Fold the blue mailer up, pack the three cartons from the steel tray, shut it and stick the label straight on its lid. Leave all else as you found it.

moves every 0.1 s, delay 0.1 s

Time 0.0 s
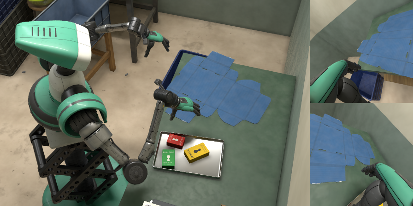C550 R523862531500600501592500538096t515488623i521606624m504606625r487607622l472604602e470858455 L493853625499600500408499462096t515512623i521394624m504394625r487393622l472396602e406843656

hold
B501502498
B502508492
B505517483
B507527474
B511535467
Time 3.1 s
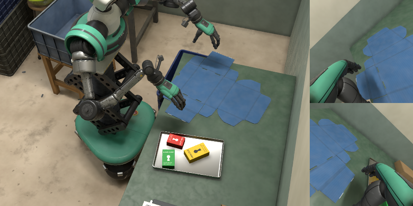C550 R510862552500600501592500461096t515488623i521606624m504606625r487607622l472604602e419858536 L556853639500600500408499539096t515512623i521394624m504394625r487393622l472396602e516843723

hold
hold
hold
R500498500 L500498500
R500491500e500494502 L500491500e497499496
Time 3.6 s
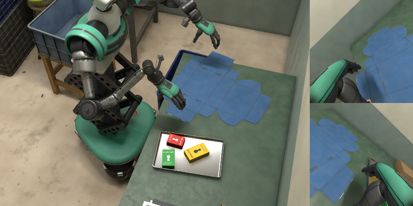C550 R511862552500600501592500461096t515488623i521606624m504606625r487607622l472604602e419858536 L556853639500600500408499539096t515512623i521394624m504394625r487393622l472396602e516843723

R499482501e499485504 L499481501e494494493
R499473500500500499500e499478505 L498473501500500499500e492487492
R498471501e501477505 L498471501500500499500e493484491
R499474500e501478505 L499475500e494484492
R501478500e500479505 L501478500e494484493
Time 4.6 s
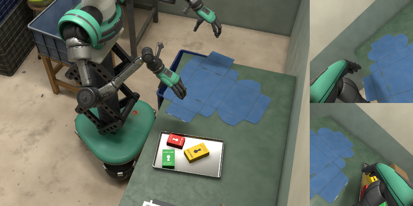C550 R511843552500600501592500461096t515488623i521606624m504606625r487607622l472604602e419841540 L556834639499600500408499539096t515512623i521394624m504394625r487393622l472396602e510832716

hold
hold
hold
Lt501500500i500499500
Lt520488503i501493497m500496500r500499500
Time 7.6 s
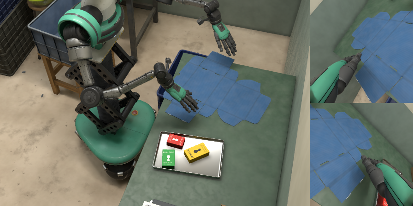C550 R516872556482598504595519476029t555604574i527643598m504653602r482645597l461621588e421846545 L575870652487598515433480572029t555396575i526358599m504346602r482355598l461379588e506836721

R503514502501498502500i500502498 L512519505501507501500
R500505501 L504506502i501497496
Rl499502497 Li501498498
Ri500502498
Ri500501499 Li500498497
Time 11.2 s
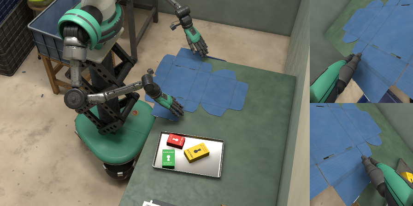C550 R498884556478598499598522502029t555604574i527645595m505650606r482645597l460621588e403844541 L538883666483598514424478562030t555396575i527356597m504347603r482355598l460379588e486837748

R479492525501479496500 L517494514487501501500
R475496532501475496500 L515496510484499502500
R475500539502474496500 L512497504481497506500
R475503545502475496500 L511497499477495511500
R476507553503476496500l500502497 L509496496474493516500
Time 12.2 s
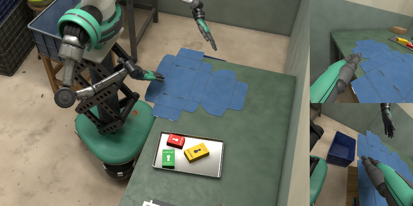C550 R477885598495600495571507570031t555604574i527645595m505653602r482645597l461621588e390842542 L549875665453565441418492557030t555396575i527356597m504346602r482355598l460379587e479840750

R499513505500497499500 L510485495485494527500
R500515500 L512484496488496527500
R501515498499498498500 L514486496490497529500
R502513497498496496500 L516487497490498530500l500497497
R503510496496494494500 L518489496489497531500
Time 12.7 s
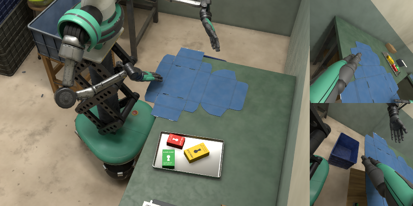C550 R476893600498600494567506574031t555604574i527645595m505654601r482645597l461621588e390844544 L554867662438522425423467554030t555396575i527356597m504346602r482355598l460378587e484845741

R504509495495493493500 L519491496488497532500
R505510495494492492500 L519494496488497533500
R506510495494492492500 L519497495488497532500l500501500
R505509495495492492500m500499501 L518499494489497530500l500501501
R505507496496494493500 L516501493490498528500
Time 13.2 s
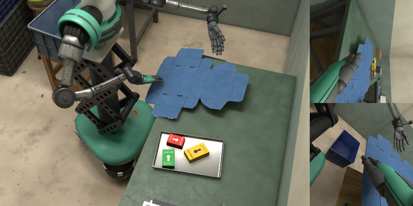C550 R479897597513598486558504581031t555604574i527645595m504654601r482645597l461621588e388843543 L564861660444470422446442561030t555396575i527356597m504346602r482355598l460377585e494846728

R503505497497496496500m500499502 L513502492492498525500
Rm500499502 L510504490494498522500
L506504481496500520500
R500500500499500500500 L503504469498503519500
Rm500498502 L500504456500505519500
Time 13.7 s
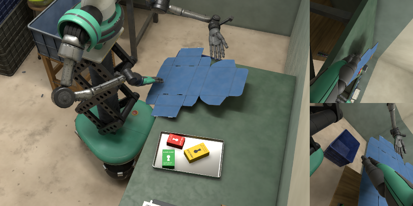C550 R481899596519597484554504584031t555604574i527645595m504654602r482645597l461621587e388842543 L570862654464442427470433568030t555396575i527356597m504346602r482355598l460377585e499846716

L498505448501507518500
Rm500499501 L496505451501507515500
Rm501500500 L497504461501506511500
R500500500500500501500 L498503477501504507500
R499499501501501501500 L500501490
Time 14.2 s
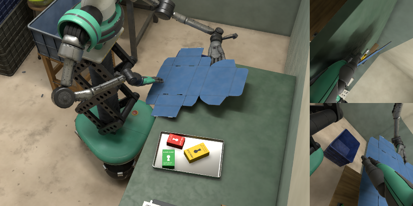C550 R481899596519597484554504584031t555604574i527645595m504654601r482645597l461621587e388842543 L570864632473433430496429570030t555396575i527356597m504346602r482355598l460377585e505843699

R498497502502502503500
R497495503502504505500m500499501
R496492504503506506500
R496490505505508506500 L500499500
R497486507508513504500
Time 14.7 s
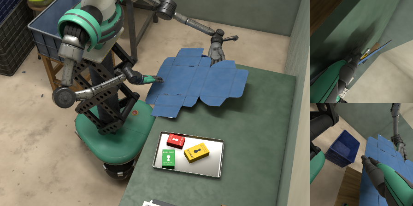C550 R479897597511598487559504581030t555604574i527645595m505653602r482645597l461622587e388843543 L570864631473433430498428570030t555396575i527356597m504346602r482355598l460377585e507840696

R501480510511518501500l499503497
R508482513513523498500
R516490515512525494500e487521526
R527499518510529491500
R538504522509532488500l500499501 Lt499499500
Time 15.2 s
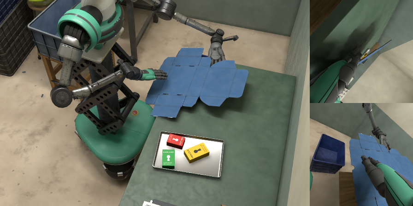C550 R483890604511599503583489555031t555604574i527645595m504653602r482645597l460624584e384846548 L570864631473434430497428570030t555396575i527356597m504346602r482355598l460377585e507840696

R544506522507531488500
R542506519505526489500 Lt500500499
R531507512502517492500
R517510505
R508518500
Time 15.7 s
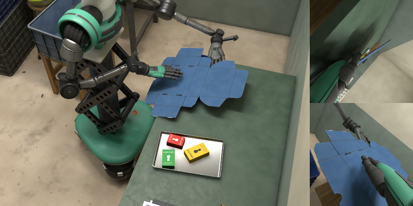C550 R502893613529596505595471514031t555604574i527645595m504653602r482645597l460623585e385864579 L570864631473433430497428570030t554396574i527356597m504346602r482355598l460377585e507840696

R505526498
R503529499 Lt500500501
R502528500500500500500
R500524500
R499518500i500498502m500496505
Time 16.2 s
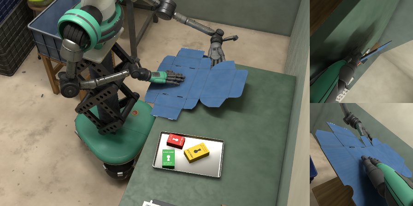C550 R504903613533594504593467514034t555604574i527647593m504658596r482648593l460623585e385865581 L569864631473434430497428569030t556396574i527356597m504346602r482355598l461375582e507840696

R499514500i500498503m500496506 Lt500500501
Ri500497504m500495507
Ri500496505m501492509 Ll499504504
Ri501495506m501490512r501494507 Lt501500500l499504505
Ri501494507m501490512r501493508l500498502 Lt499500500l499505506
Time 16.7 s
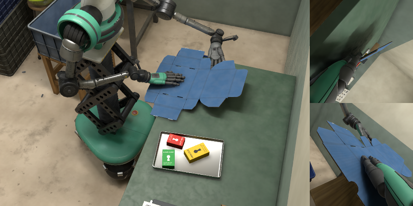C550 R504905613535593504592464514035t555604574i526648591m504659595r482649591l460624583e384865582 L569864631473434430497428570030t556396575i527356597m504346602r482355598l460375582e507840696

Ri501493507m501491510r501493509l501498503 L499498499500501500500t501500500
Ri501493508m501491511l501498503 L495494499498503495500t499500500l499506507
Ri500491509m501490512r501493509 L489490499496505489500
Ri500491510m501490512r501491511l501496503 L482484498493509480500t499500500l499506506
Ri500490510m501488513r501490511l501495504 L475480498491513472500t499500500l499506506
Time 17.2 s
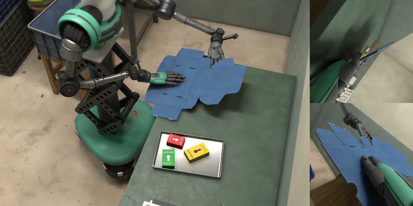C550 R505904613536593504592464514033t555604574i527646593m504657597r482648594l460623585e384865583 L566862631462436433491431572030t556396574i527356597m504346602r482355598l460376584e507841697

Ri500490511m501487514l500497502 L471479498489515466500t498499501
Rm501487514l500499501 L469483500488516464500l500506506
Ri500491510m501488513r502491509 L472491504487516466500t500500501l502506507
Ri500492508m501488512l500501499 L475499508488515469500t501500500
Rl500502498 L478506510490514472500l502505505
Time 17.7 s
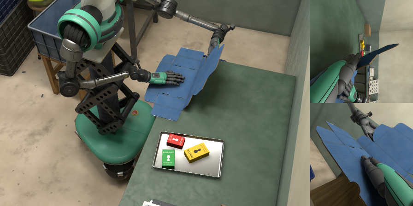C550 R505904613536593505592464514030t555604574i527643597m504654601r482644598l461620587e384865582 L551856633417463458477454586030t555396575i527356597m504346602r482355598l458379587e508838696

Ri500493508 L478509512491514472500t502500499l502503503e501500509
Ri500493508 L479511514491514473500e500502512
Rm500488512r501493507l500501499 L480513515491514473500l500502502e498505514
Ri499493507 L482514513491513473500t501501500l500501501e495508516
L483516511491511473500l499501500
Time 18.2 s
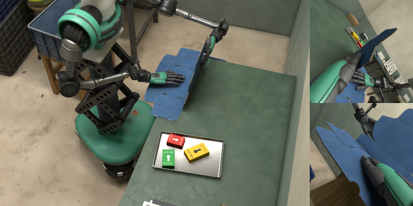C550 R505904613536593505592464514030t555604574i527643597m505654602r483644598l460622585e385865582 L540862640402505483482480596030t558396574i527356597m504346602r482355598l462381589e508838700

L484520511491509472500t498500501l499500500
Rr501494507 L485523510491508472500t499500501
Rr501494506 L487524508491507472500t495499501l499496497
L489523506492505474500t498500501i499501501
Rr501494506 L491521505495504474500t498499501l500498497
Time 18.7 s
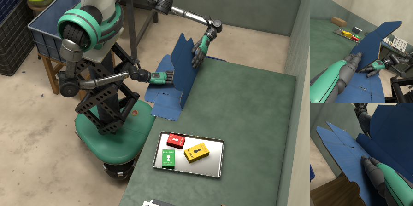C550 R505904613536593505592464514030t555604574i527643597m504654602r482644598l460623585e385865582 L533874645414550492492501600031t556396574i528355595m505346601r482355598l460378587e503844711

Rm500487512 L493520504498503475500t501500500i499502502l500499498
L494517504500503476500i498502503m499502502
L496514503501503479500i498503503
L498509502501502486500i498503503l499498498
Rm501487512 L500506500501501494500m499502503
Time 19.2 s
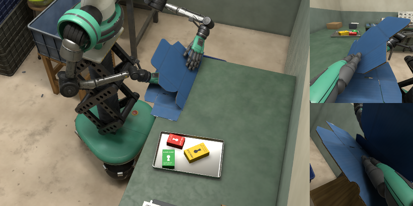C550 R505904613536593505592464514030t555604574i527643597m504654601r482644598l460623585e385865582 L530884647441580495499506600030t556396574i527356596m505346601r482355598l461379587e496847723

Rr502495506 L501502500i499502503l499498497
Rr502495505 L502500500502500503500i499503504l500498497
Rm501487513 L505492500502499510500m499502502l500499499
Rm501486513r501496504 L510485499502498518500m499501501l500501500
Rr501495505 L515479498502496524500i499502502
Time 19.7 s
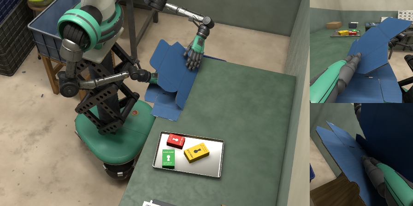C550 R505904613536593505592464514030t555604574i527643597m504654601r482644598l460623585e385865582 L531882647437577495498505600029t556396574i526357598m504347603r482355598l460376584e496847723

Ri499493507 L516478498502496526500l500501501
L516481497503495524500i500501501
Rm500486513 L514486496505495520500i501500500m501500500
Rr501496505 L513490494507494517500
Rm500486514 L512490494507493516500i501498498
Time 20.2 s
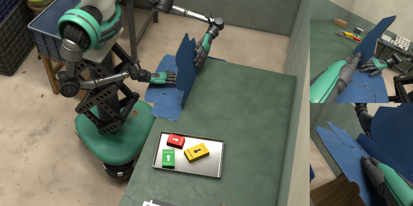C550 R505904613536593505592464514030t555604574i527643597m504653602r482644598l460623585e385865582 L537872646412547491489498599029t556396574i526358599m504347602r482355598l460377585e504843711

L513491494508491516500
Rr501496504 L514493494509491517500
Rm501486514 L515496494509491518500
Ri500494507r501497503 L516498498508492516500
Rr501496504 L518500508506493509500
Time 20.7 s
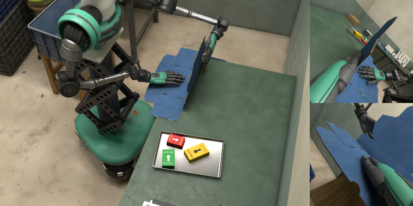C550 R505904613536593505592464514030t555604574i527643597m504654601r482645598l460623585e385865582 L543867643404521482477480595030t556396574i526357597m505347602r482355598l460377585e508838703

Rm501487513 L521501522503495499500
L524503540500496490500
Ri499494506 L525505550498497484500
L521507547497498481500
L514509535498500478500e494500533
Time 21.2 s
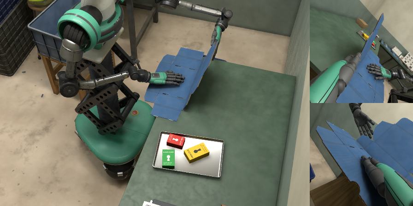C550 R505904613536593505592464514030t555604574i527644596m504654601r482645597l460623585e385865582 L554869659408531474467481593030t556396574i527357597m505347602r482355598l460377585e512832706

Ri499493507 L505513522499501471500
R497513499 L500516514500503465500
Rm500486513 L498517509500504460500
L500516507500504461500
L501513504500503468500
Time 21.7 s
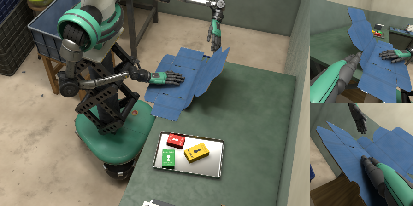C550 R505904613536593505592464514030t555604574i527644596m504654601r482645597l460623585e385865582 L557878669439576478466500594030t556396574i527357597m505347602r482355598l460377585e503836726

Ri500493508m501485513 L501510502500502478500
Rr502496505 L501505501500501489500
Rm501484514 L501502500
Rm501484514
Ri499494507m500483515r501496504
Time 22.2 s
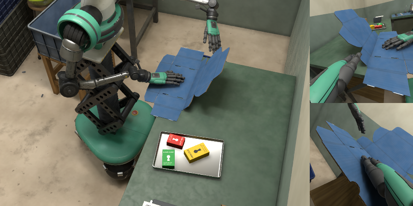C550 R505904613536593505592464514030t555604574i527644597m505653601r483645598l460623585e385865582 L558881670461590480469508595030t556396574i527357597m505347602r482355598l460377585e496838736

Rr501497503
Ri499494506
Rr501496504
L502501499
Rr501497504
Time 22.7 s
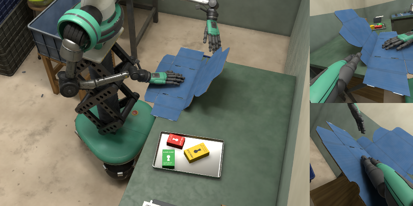C550 R505904613536593505592464514030t555604574i527644597m504653601r483645598l460623585e385865582 L558881670461590479469508595030t556396574i527357597m505347602r482355598l460377585e496838736

Ri499493506m501483516
L501501500
Rr501498503
Rm500484515
Ri500495506r501496504 L502511491500499495500
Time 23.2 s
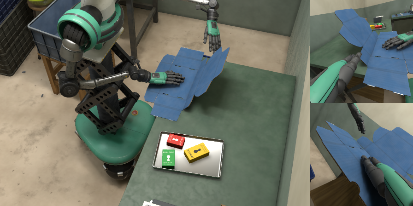C550 R505904613536593505592464514030t555604574i527643596m504654601r482645598l460623585e385865582 L558882670461590479469508595030t556396574i527357597m505347602r482355598l460377585e496838736

L505527479502497489500
Rr501497502 L505535472503496485500
Ri499493508 L503531473504497484500
Ri499493507m500484515 L490514487505503486500
Rr500498501 L472492507506510490500e488489528
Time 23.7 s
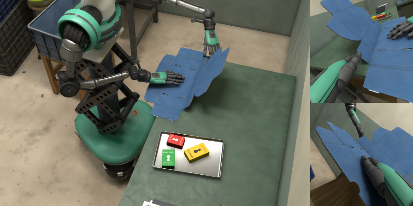C550 R505904613536593505592464514030t555604574i527643597m504653602r483644599l460623585e385865582 L560894661480596483467510594030t556396574i527357597m505347602r482355598l460377585e493843734

Rr500498501 L466479516507516492500
Ri499494506r500499500 L472480510508520492500
Rr501500498 L475482497510518492500i501500500
Rr501501497 L471483488511511492500
Rr501502496 L467484482511504492500i502500500
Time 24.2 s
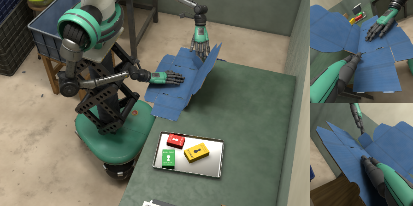C550 R505904613536593505592464514029t555604574i526643597m504653602r482644599l460623585e385865582 L546885664493600501494498600030t556396574i525357597m505347602r482355598l460377585e490837744

Rr500502495 L469487478511499493500
Rm501484515r500503494 L475491474510494492500i502500499
Ri500494507m501484515r500503493 L480496472508490491500m500499499
Rr500500501 L485500472506488491500i500500499
Rr500500502 L489503473505488491500i499500500m501499498
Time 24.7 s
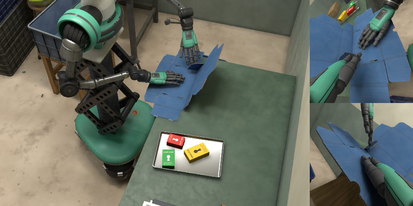C550 R505904613536593505592464514031t555604574i527644596m504654601r482648592l460623585e385865582 L533881653506598519485482597029t556396574i528357597m504347603r482355598l460377585e492837742

Rr500497506 L493504475505489491500m501498498
L495505478505490491500
L498504484504492492500
Rr500499501 Lm500499498
Rm501483516 L503499506499503502500
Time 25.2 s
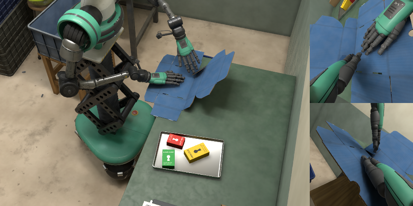C550 R505904613536593505592464514031t555604574i527644596m504654601r483646597l460623585e385865582 L530882643516594529465478591030t556396574i527357597m505346601r482355598l460377585e494844732

L507495520496509508500m500500499
R497508499r500499501 L512494532494513512500m500500499
R497500499r499500499 L515493537493514513500m500498497
R497490499i500494506r499499500 L517492539492514512500m500497495
R497481499m500484513r499501498 L517491540493513511500m500497496
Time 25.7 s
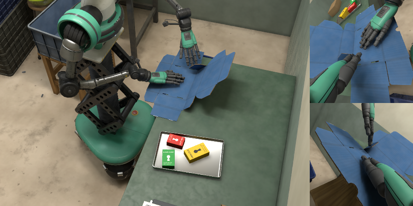C550 R505902613534594505593466514028t555604574i527641600m505651605r482643600l460623585e385865582 L534880655506598518485483597029t556396574i527357597m505349605r482355598l460377585e492837742

R495475500m500487510r500503496 L513486536493512508500
R493473502i500504496r500503496 L505479530493511506500
R487477500501497502500i500505494m500506495 L498475524494510505500
R478484496501492503500i500505495m500512490 L494474520495509504500
R466488488502484505500m500512490 L494479513496507503500
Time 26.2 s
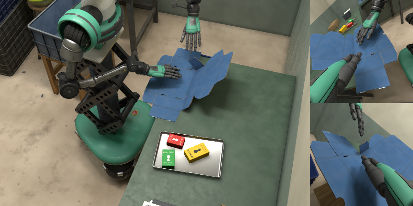C550 R500891613529596506594470517023t555604574i527642599m505641613r482642601l460623585e385864579 L537871670497600506506495600028t556396574i527357597m505349605r482355598l460377585e489825753

R455489481504476507500i500501499m500508492 L496486507498504502500
R451490477505471509500m499505495 L498494503
R454491476506470509500
R459492477506471509500e502427439
R461494476506471510500m500501499e500444463
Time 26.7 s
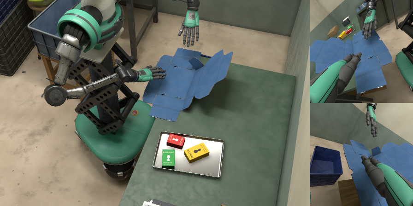C550 R478886603511597520582479553029t555604574i527643597m504653602r482642601l460623585e379840545 L535865673495600503512498599028t556396574i526357597m505349605r482355598l460377585e487821756

R463494477506471509500e500464481
R470495481506475507500e500481491
R479497487504482505500
R489498493502490504500
R496499497
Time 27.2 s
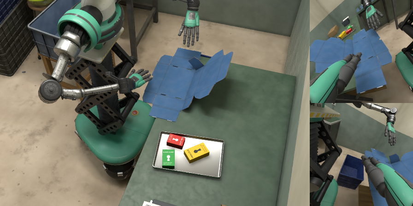C550 R463884594491596527557483580030t555604574i527643597m504653602r482642601l460623585e379822534 L535866673495600503511498599028t556396574i526357597m505349605r482355598l460377585e487821756

L500500500
hold
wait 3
L499499500
hold
R500500500
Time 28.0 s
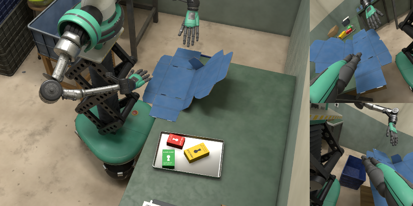C550 R462883594489595528556483581030t555604574i527643597m504653602r482642601l460623585e380823534 L535865673495600503512498599028t556396574i526357597m505349605r482355598l460377585e487821756

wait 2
Lt502501501i500501502m500498498
Lt517516510i499508509m500502502r500501501
Lt522544528i497519518m499517512r502509509l502502503
Lt503573543i495528522m499533519r503517515l505505506
Lt462590542i496528518m499534516r504529519l508511512
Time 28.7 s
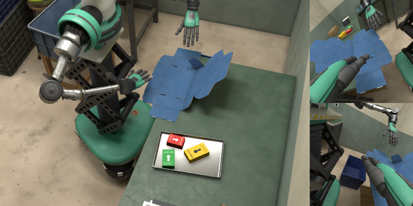C550 R462883594489595528556483581030t555604574i527643597m504653602r482642601l460623585e380823534 L535865673495600503511498599043t575421591i525369610m504359613r483360603l461378587e487821756

Lt442576523m500528508r503527515l509513512
Lt453547506i499510504r502517508
Lt479522497r501510503
Lt493508498l502504503
Lt495503499l501504503
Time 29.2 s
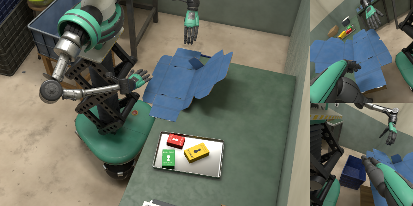C550 R462883594489595528556483581030t555604574i527643597m504653602r482642601l460623585e380823534 L535865673495600503511498599096t520511624i521394624m504393625r487392621l470392600e487821756

hold
Lt497499500i500503501m500502500r500502500l501502501
R490507503504502499500 L496500488499501500500t499494501i500510501m500507500r500508500l501505503
R476518508510504498500 L491501470499503499500t499489501m500512500r500513500l501508504
R468530512515507496500 L485500445499505498500t499492501i500507500m500512500r500512500
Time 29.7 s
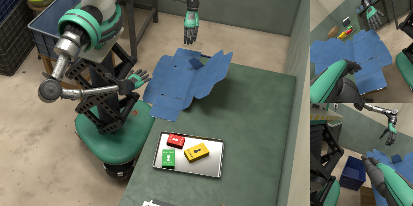C550 R460885595490595531558480579030t555604574i527643597m504653602r482642601l460623585e379822534 L534866670495600502512498599094t516509624i521401625m504398625r487398621l472398604e488822756

R470538513519510494500 L482498424499506497500t500494500i500505500m500505500r500506500l500506503
R480545513521512492500 L480496411498506497500t500498500i500503500r500502500l500502501
R490548515521512490500 L480496410498506497500t500489501i500507501m500502500l500502501
R499544518519511488500 L482497425499505498500t500497500i500501500
R503537518517510488500 L487500446499504498500t500492500i500504500
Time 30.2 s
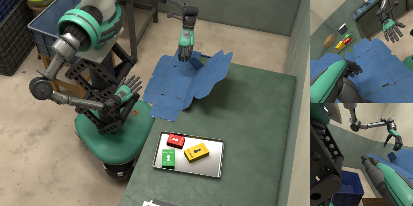C550 R450905602509579561566449556030t555604574i527643597m504653602r482642601l460623585e364832548 L526865631499600501522499597074t515497625i521410625m504407625r487407621l472405607e500838730

R513530515514511487500 L492511467t500503499i500498500
R523525512510511486500 L496526481t500503500
R529517506506509489500 L498539490
R529509500502505493500 L499543494
R525502495500502497500 L499539496
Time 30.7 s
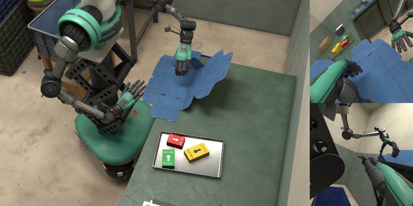C550 R460918608535561571560427533030t555604574i527643597m504653602r482642601l460623585e367854572 L523876617500600501525499597075t515498625i521408625m504408625r487407621l472406607e502843715

R522498493 L499531496
R515494493500499502500 L498523497
R509490495501497504500e506498487 L499518499
R501480495505492510500e505491474 L500513500
R495469494509485517500e508485463 L500509500
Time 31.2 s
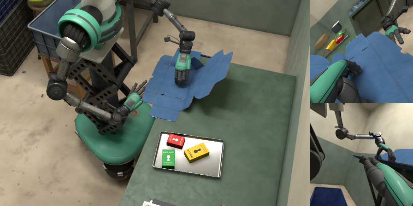C550 R469915606533561572561428533030t555604574i527643597m504653602r482642601l460623585e374857570 L523888615501600500525500597075t515499625i521409625m504409625r487407621l472406607e499848714

R493463493511483523500e511481459
R494463492510484526500 Lt500499500m500499501
R495462493508489530500m502504495
R496460494505494534500m503505495 Lt500498500i500498500m500498501
R499459496502498535500m503506494
